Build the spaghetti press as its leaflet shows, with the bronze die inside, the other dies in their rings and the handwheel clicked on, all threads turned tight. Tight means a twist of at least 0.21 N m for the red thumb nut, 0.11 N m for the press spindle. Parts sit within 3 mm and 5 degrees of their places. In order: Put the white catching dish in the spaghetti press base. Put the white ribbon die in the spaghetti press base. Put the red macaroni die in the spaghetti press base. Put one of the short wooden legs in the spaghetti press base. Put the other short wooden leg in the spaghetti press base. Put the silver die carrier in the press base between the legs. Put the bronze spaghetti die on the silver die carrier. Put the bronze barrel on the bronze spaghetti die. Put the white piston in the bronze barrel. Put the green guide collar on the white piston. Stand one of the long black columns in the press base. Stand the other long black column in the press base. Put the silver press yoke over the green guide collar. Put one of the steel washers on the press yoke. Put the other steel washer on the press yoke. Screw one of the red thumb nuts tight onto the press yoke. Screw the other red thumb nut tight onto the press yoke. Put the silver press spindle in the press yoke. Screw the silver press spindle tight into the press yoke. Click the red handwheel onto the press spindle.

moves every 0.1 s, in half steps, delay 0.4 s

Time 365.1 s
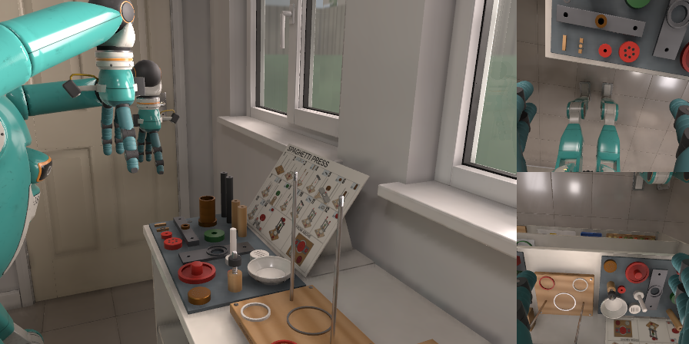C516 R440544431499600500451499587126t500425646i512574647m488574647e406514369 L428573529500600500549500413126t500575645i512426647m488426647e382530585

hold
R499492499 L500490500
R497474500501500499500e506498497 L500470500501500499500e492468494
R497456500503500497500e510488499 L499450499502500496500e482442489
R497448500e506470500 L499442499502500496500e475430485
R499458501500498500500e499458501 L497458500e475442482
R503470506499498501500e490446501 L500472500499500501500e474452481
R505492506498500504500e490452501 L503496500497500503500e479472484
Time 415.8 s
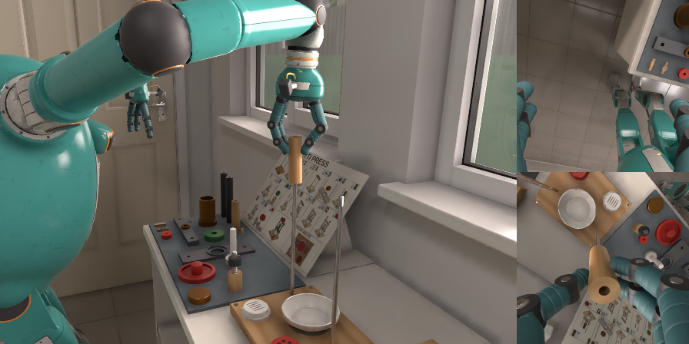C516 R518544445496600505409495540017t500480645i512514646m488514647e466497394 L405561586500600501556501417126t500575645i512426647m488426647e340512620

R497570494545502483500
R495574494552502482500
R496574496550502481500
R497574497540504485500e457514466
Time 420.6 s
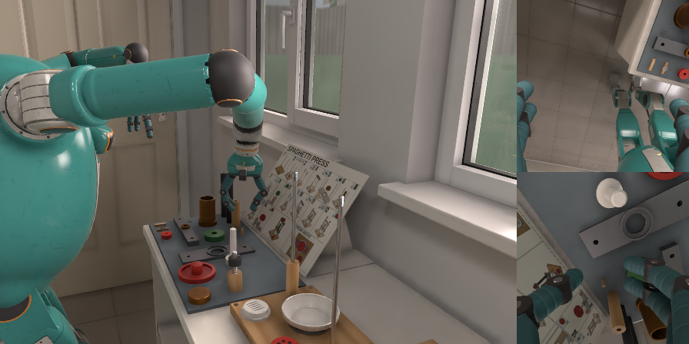C516 R491596518494600506400494495039t500472646i512528647m488528646e487513445 L405561586500600501556501417126t500575645i512426647m488426647e340511620

R488506582
R492504559
R497502530
R500502508
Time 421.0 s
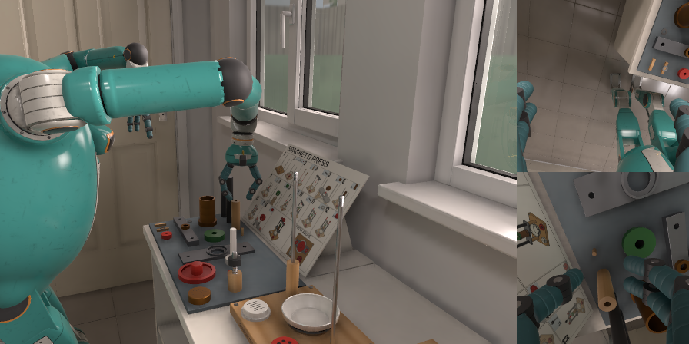C516 R488598541494600499401494490039t500472646i512528647m488528646e482517472 L405561586500600501556501417126t500575645i512426647m488426647e340512620

hold
hold
R499518499
R497536500
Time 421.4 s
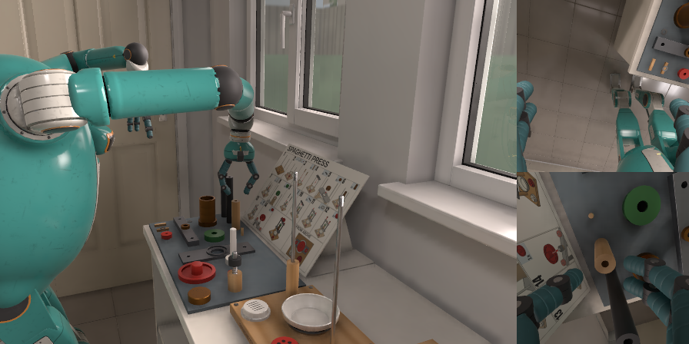C516 R487598549495600499401495490039t500472646i512528647m488528646e479519479 L405561586500600501556501417126t500575645i512426647m488426647e340512620

R496546498
R497546500503500500500
R497544500
R499534501
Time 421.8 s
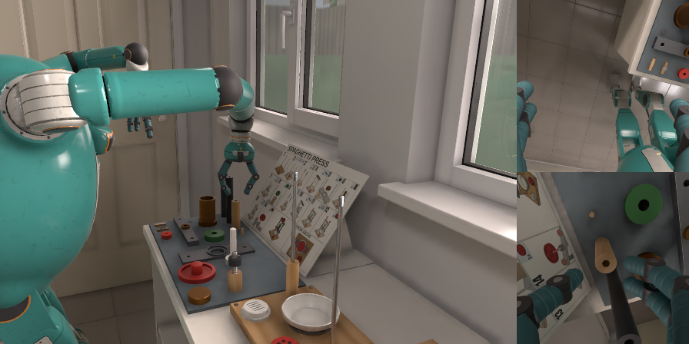C516 R487601549495600499401495490039t500472646i512528647m488528646e479522480 L405561586500600501556501417126t500575645i512426647m488426647e340512620

R499518501
hold
R500500500
hold
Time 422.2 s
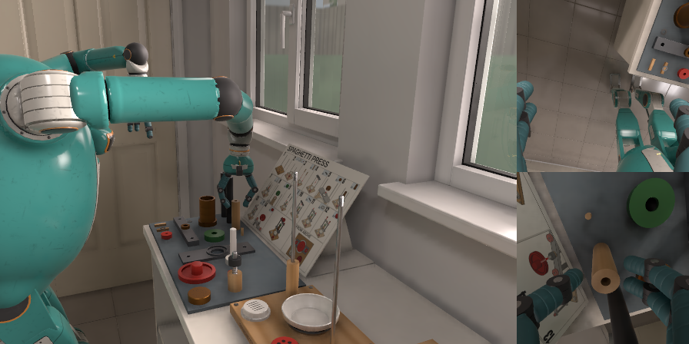C516 R487611549495600500401495490039t500472646i512528647m488528646e479527480 L405561586500600501556501417126t500575645i512426647m488426647e340512620

Rt500509500i500492500m500490500
Ri500487500m500488501
Rm500489500
hold
hold
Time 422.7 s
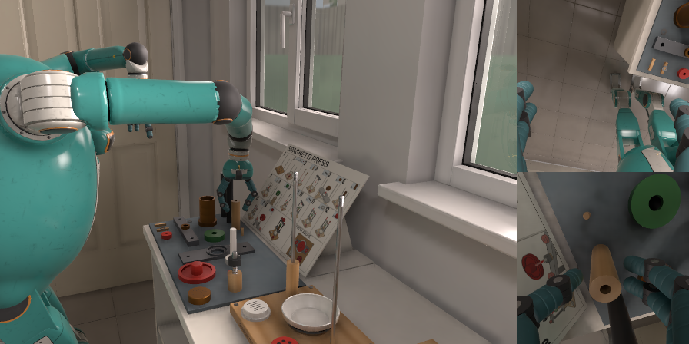C516 R486612549495600500401495490038t500472646i512528647m488527646e479527480 L405561586500600501556501417126t500575645i512426647m488426647e340512620

Rt500502499i500497499m500497499
Ri500496499m500496500
Rt500503498i500495498m500495499
Rt500504498i500494498m500495499
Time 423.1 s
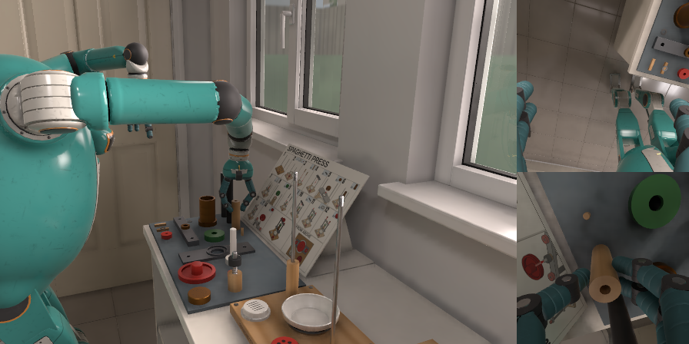C516 R486612549495600500401495490019t500480646i512516647m488516647e479527480 L405561586500600501556501417126t500575645i512426647m488426647e340512620

Rt500505498
Rt500506498
hold
hold
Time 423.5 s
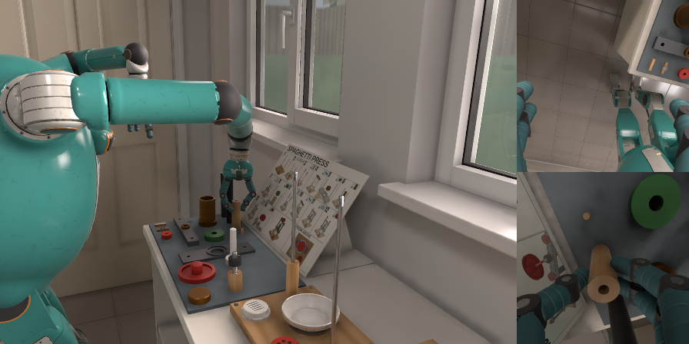C516 R486612549495600500401495490017t500480645i512515646m488514647e479527480 L405561586500600501556501417126t500575645i512426647m488426647e340512620

R500476500
R501452499
R505440490
R509442478
R517440460
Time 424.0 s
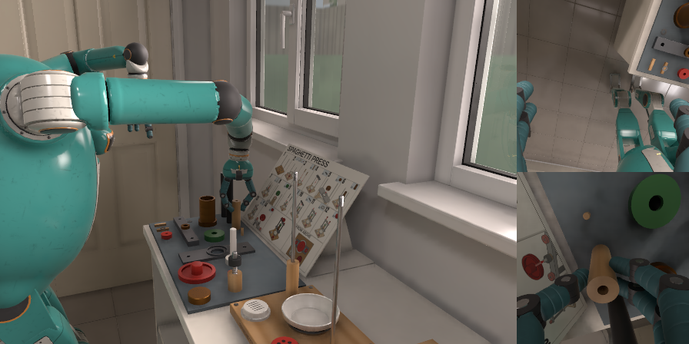C516 R486610549495600500401495490017t500480645i512514646m488514647e479526480 L405561586500600501556501417126t500575645i512426647m488426647e340512620

R524442440
R531444422
R534446414
R539450409e512460413
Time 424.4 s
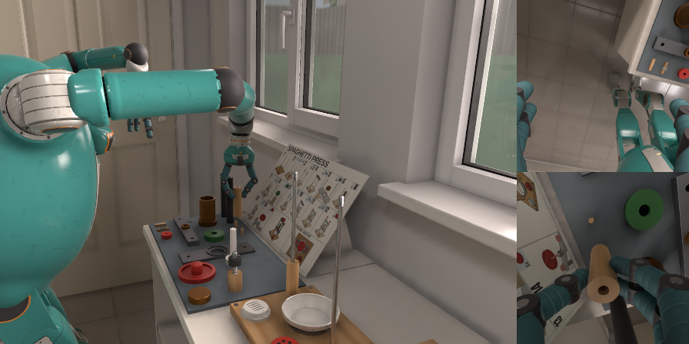C516 R489596542495600500401495490017t500480645i512514646m488514647e482518474 L405561586500600501556500417126t500575645i512426647m488426647e340512620

R539454409
R539456407497498500500
R539458404
R540458405
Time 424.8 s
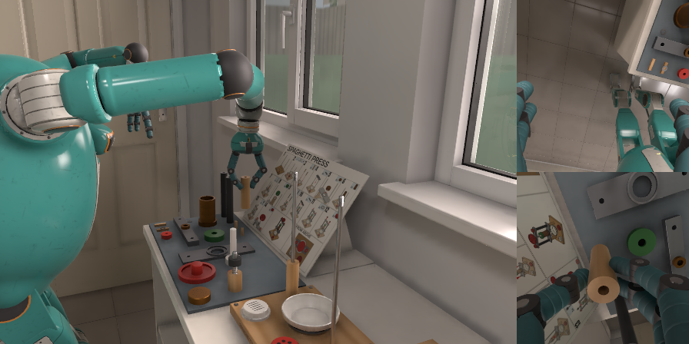C516 R495586526495600501401495490017t500480645i512514646m488514647e486509455 L405561586500600501556500417126t500575645i512426647m488426647e340512620

R540456408
R542454407
R540456408
R540456408
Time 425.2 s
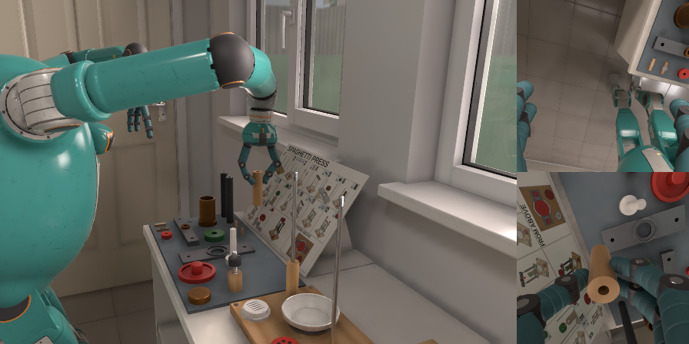C516 R503576506495600500401495489017t500480645i512514646m488514647e485504436 L405561586500600501556500417126t500575645i512426647m488426647e340512620

R543454408
R544452410e475482447
R543450411
R542450412
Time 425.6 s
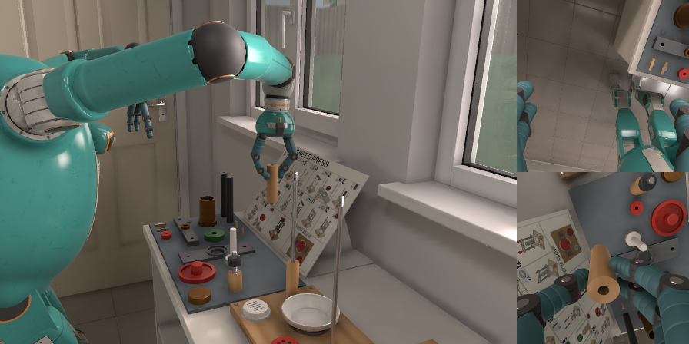C516 R513565483495600500401495489017t500480645i512514646m488514647e481501420 L405561586500600501556500417126t500575645i512426647m488426647e340512620

R542450412
R542450410
R539452409
R530454406497500500500
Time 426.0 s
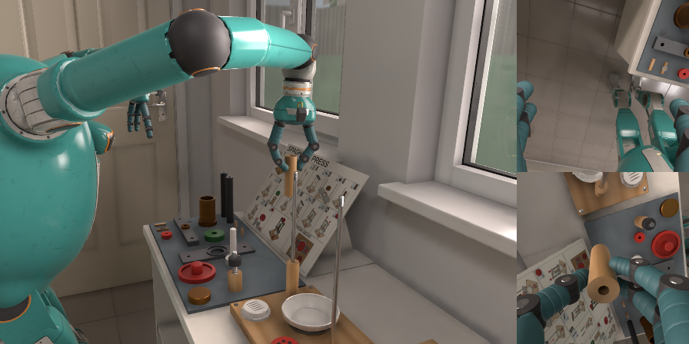C516 R521556466495600500401495489017t500480645i512514646m488514647e476498409 L405561586500600501556500417126t500575645i512426647m488426647e340512620

R521458405
R512458399
R508458400
R506460404
